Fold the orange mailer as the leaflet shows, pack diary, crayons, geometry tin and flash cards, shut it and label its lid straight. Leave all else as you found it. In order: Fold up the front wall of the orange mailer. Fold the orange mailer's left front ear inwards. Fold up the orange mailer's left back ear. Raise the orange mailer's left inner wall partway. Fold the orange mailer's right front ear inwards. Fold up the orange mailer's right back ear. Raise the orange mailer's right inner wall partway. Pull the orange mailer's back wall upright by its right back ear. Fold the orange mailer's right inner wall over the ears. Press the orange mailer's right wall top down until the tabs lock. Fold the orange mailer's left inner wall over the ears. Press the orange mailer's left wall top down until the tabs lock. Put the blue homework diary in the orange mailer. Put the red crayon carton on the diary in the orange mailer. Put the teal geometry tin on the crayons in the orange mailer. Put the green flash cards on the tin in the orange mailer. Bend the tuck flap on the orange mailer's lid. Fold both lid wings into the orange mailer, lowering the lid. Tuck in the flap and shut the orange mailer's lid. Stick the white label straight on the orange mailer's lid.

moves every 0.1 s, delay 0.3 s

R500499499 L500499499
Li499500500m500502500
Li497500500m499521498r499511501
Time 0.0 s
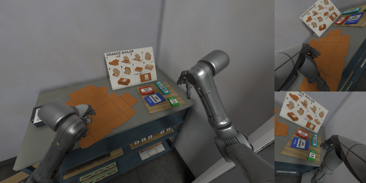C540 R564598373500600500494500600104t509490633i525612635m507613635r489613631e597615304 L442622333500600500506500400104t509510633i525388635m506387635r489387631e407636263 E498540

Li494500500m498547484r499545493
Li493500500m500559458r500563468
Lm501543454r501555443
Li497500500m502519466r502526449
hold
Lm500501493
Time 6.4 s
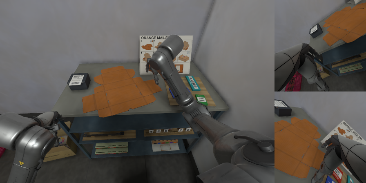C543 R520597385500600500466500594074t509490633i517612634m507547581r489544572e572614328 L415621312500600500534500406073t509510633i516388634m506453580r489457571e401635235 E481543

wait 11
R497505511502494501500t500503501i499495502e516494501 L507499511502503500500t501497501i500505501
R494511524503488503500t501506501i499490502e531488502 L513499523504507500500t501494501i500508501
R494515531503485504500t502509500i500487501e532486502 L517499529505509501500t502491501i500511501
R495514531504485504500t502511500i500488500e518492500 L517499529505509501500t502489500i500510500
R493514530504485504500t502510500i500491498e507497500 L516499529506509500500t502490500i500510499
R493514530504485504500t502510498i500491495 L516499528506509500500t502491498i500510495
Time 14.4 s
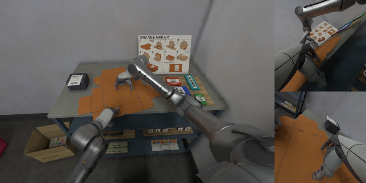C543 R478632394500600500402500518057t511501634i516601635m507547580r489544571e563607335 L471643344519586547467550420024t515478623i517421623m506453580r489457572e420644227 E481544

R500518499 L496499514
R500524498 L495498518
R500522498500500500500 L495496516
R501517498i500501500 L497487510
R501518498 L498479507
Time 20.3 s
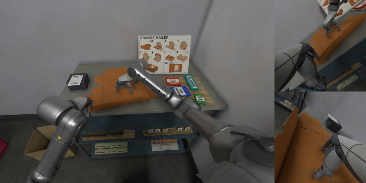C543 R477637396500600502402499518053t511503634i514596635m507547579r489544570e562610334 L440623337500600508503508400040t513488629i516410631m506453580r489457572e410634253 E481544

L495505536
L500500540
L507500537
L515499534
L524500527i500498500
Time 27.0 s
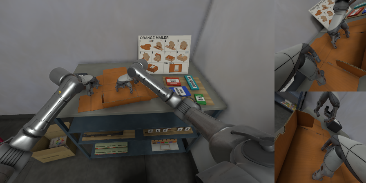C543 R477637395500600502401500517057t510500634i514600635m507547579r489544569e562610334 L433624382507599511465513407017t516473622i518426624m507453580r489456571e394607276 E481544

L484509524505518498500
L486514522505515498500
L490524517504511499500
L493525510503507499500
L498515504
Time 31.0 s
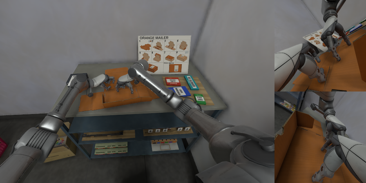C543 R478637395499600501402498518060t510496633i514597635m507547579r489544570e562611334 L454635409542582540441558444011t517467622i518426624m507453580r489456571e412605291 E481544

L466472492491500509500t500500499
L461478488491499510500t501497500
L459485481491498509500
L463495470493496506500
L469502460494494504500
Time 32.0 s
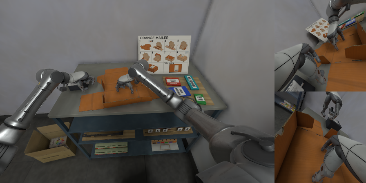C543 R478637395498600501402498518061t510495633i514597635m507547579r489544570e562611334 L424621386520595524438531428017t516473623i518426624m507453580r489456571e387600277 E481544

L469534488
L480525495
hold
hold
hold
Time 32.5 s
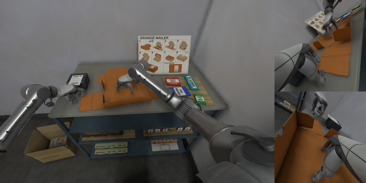C543 R478637395498600501402498518061t510495633i514597635m507547579r489544570e562611334 L408634373516596521441527423017t516473623i518426624m507453580r489456571e378606260 E481544

hold
L500501502
hold
hold
hold
L504510504499501500500
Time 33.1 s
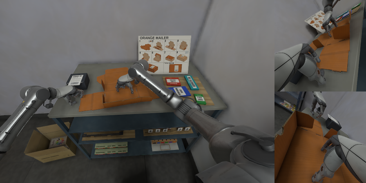C543 R478637395498600501402498518061t510495633i514597635m507547579r489544570e562611334 L408635373516596521441526424017t516473623i518426624m507453580r489456571e378607259 E481544

L508518507499503500500
L509515507
L508505505
L507502503
L507502502
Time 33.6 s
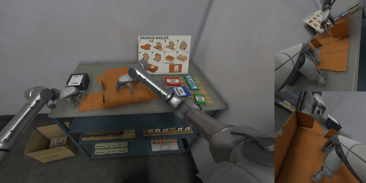C543 R478637395498600501402498518061t510495633i514597635m507547579r489544570e562611334 L410639374517597520439526425017t516472622i518426624m507453580r489456571e380607261 E481544

L505499502
L504496501
L504492501t501497499
L506490501t501495499
L508489502
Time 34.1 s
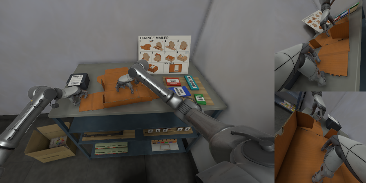C543 R478637395498600502402498518061t510495633i514596635m507547579r489544570e563611334 L412639375516597520439526425020t515476623i518426624m507453580r489456571e381608262 E481544

L511489502t501493499
L513489503t502491498
L515491503t502489498
L517493503500500499500t502487497
L520494504t503485497
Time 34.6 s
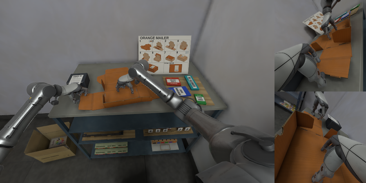C543 R478637395498600502402498518061t509494633i514596635m507547579r489544570e563611334 L414633376516597520439526425023t515479623i518426624m507453580r489456571e381606263 E481544

L526489504503500496500t503484497
L531482505506499493500t503482498
L532478506507500493500t503482499
L527475507506501494500t502490500
L525475506505507495500t501495500
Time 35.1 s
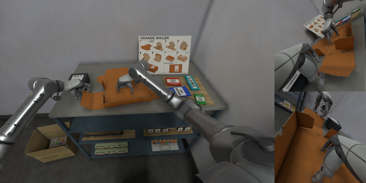C543 R478637396498600502402498518061t509494633i514596635m507547579r489544570e563611334 L421625377518596523439529427020t516475620i518426624m507453580r489456571e382605266 E481544

L527479505503513496500t500499500
L529483505502517497500t500502501
L531485505502518497500t499504501
L533489506501518498500t499505501
L536493507500517499500t499505501
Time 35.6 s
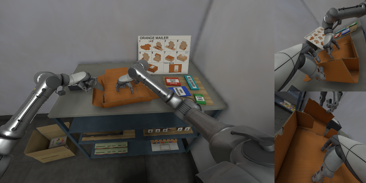C543 R478637395499600501402498518061t510495633i514597635m507547579r489544570e562611334 L436613380529592528433540437007t518463621i518426624m507453580r489456571e384604271 E481544

L538498508500511500500t499504501
L534502508t500503500
L510502503500499500500t500503500
L483500498500497500500
L465499494500494500500
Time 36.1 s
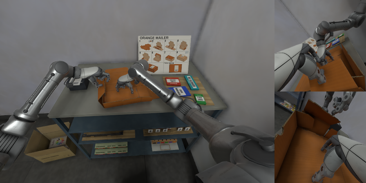C543 R478637395498600501402498518061t510495633i514597635m507547579r489544570e562611334 L454609383537591520420542458015t516470622i518426624m507453580r489456571e392598283 E481544

L461501494499491500500
L464505495498487501500t500501500
L469508497498484502500
L472509497498482502500
R500518498 L472509497498483503500
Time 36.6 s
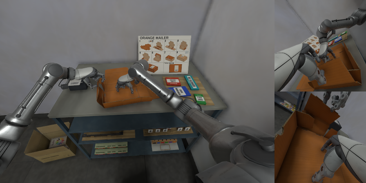C543 R478637395498600501402498518061t510495633i514597635m507547579r489544570e562611334 L444609381534591523425542449017t516473622i518426624m507453580r489456571e388599279 E481544

R502507499498501498500 L472509497496487505500t500499500
R503495500498503498500 L473504498493491507500
R503483501499504499500 L483486499491496508500
R503473500500504499500 L494469498491499508500
R504477498t500499500i500501500m500500502r500500501 L502472496495500505500
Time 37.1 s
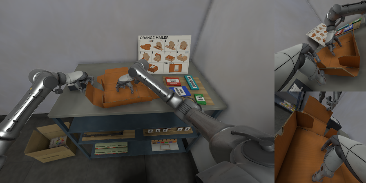C543 R479637395499600500402499519059t510498633i515599635m507547579r489544570e563611333 L428613378522594526439534428018t516473622i518426624m507453580r489456571e382602268 E481544

R503489498500501500500t500499500
Rm500500501 L501499499499500501500
hold
L500500500500500500500
hold
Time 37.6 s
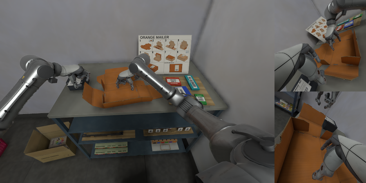C543 R480629394500600500403500524057t510501634i516601635m506547580r489544571e564608334 L425604377513598517439521424017t516473622i518426624m507453580r489456571e379592272 E481544

hold
L501499498
R501500499 L501499497
L501499497
hold
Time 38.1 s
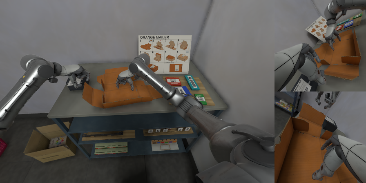C543 R480629394500600500403500524057t510501634i516601635m506547580r489544571e564608334 L425605377513598516438521424017t516473622i518426624m507453580r489456571e379592272 E481544

hold
R513481494i500499500 L517501501498502502500t500501500i500499500
R525465488500502500500t500503500i500495500 L534503503496504504500t499505500i499495500
R536464481500508500500t501507500i500492498 L544503504496505505500t499508500i499492500
R539476475500513501500t502510496i500492497 L544504503496505505500t498510503i499490503
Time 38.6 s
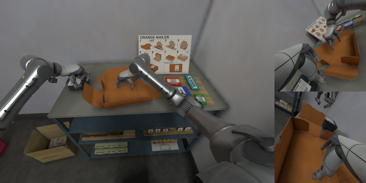C543 R480629394500600499403500524057t510501634i516601635m506547580r489544571e564608334 L426605376513598516438521424017t516473622i518426624m507453580r489456571e379592272 E481544

R537488472500517501500t502509495i500495497 L542504503496505504500t497511505i499489506
R534496472500519501500t501503498i500497497e525520475 L541505503495505504500t497512509i500492508
R532501472500519500500t500501500i500499500e521521473 L540506505495505504500t497510509i500490508
R532503472500519500500t500505500i500495500m500500499r500500499 L539509505496504505500t497512506i500490506
R532502472500519500500t500501498i500500499m501500500r500500501 L534516506497503504500t498510502i500490503
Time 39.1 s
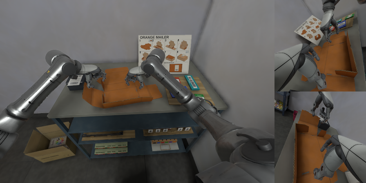C543 R498616384498600501410498543041t513511630i516591632m506547580r489544571e579610329 L446607379506600507431509429036t513485626i516413628m507453580r489456571e388590283 E481544

R532502472500519500500t500502500i501498499m500500499r500499500 L528524507498503502500t499505500
R532502472500520500500t500504500i501496499m500500498r500500498 L520531508
R531502472500520501500t500499499i500501499m500500501r501500500 L514536508
R531501472500520501500m500500501r500500501 L511538508
R529501473500518500500 L510534508
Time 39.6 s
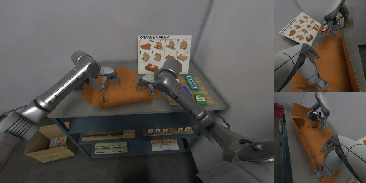C543 R514617371497600503429496570038t513513630i516588631m507547580r489543571e590620315 L464616383500600500426500433057t510499634i516399636m507453580r489456571e401588293 E481544

R519501482500512499500i500502500 L506522504
L501508501
L498500499
hold
hold
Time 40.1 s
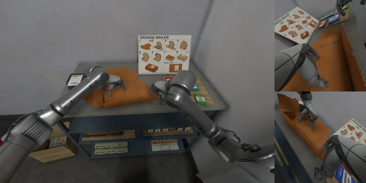C543 R528618360497600505452494587040t513512629i516589630m507547580r489543572e598626301 L469632387500600500425500433057t511499633i516399636m507453580r489456571e409595295 E481544

R500499498 L500499499500500501500
hold
hold
L499499498
hold
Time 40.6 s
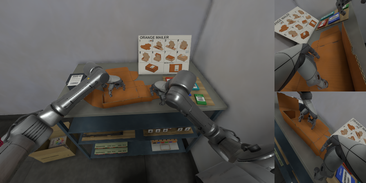C543 R528618360498600504452495587040t513512629i516590630m507547580r489543572e598626301 L469632387500600500426500433057t511499633i516399636m507453580r489456571e409595294 E481544

R499499498
hold
R499507499502500501500 L500504499
R499520500504500502500 L499513499
R499530500505500503500 L499521499
R499534500505500503500 L499523499
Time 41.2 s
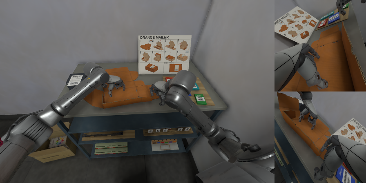C543 R528618360498600504452495587040t513512629i516590630m507547580r489543572e598626301 L469632387500600500426500433057t511499633i516399636m507453580r489456571e409595294 E481544

R497527507504500502500 L500518498
R492515522 L499517498
R486505534501500500500
R482501536 Lt500501501
R477500530 Lt500500501i501499500
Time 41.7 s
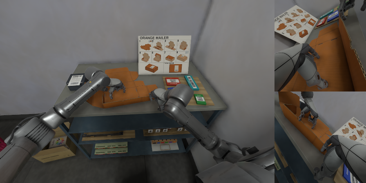C543 R527632362493599511452487587040t513512629i516589630m507547580r489543572e600632289 L468637388500600501425501433057t511499633i515399635m507453580r489456571e410597295 E481544

R471499523
R465499514 Li501497500
R463499504 Li502497500
R463499495i500502500 Lt500498501i502496500
R465499489 Lt500498500
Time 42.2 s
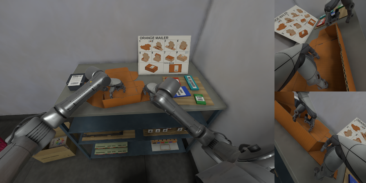C543 R516633377493599512452486587040t513512629i516589630m507547580r489543572e589631301 L469637389500600501425501433057t510500634i515401635m507453580r489456571e410597295 E481544

R473500489i500501501 Li502496500
R486500494 Lt500501500i501498500
Ri500499500 Lt500496501i501504501m500500499r500500499
Lt500492501i501508501m500500496r500500497
Lt500493501
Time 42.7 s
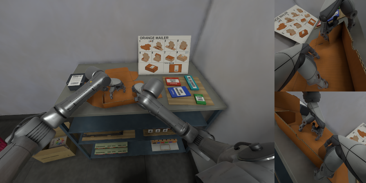C543 R499633375493599512452486587041t513512629i516591630m507547580r489543572e576633306 L469637389500600501426501433057t510500634i516400636m507453580r489456571e411597295 E481544

Lt500489501i501510501m500500497r500500497
Lt500488501m500500497r500500497
R499501502m500500501 Lt500488501i501511501m500500497r500500497
R499501503 Lt500488501m500500497r500499497
Lt500488501m500500497r500499497
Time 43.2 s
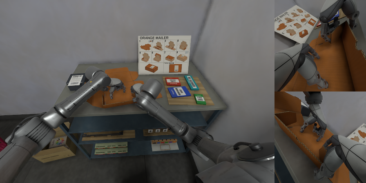C543 R498633375493599512452486587040t513512629i516590630m507547580r489543572e575633306 L469637389500600501426501433057t510500634i516401636m507453576r489456568e411597295 E481544

Lt500488501m500500497r500499497
Lt500488501m500500497r500499497
Rt500501499i500499499m500500499 Lt500488501m500500497r500499497
R499500500499501500500t501504496i500496496 Lt500488501m500499497r500499498
R497500500498502499500t502507493i500492493 Lt500488501r500499499
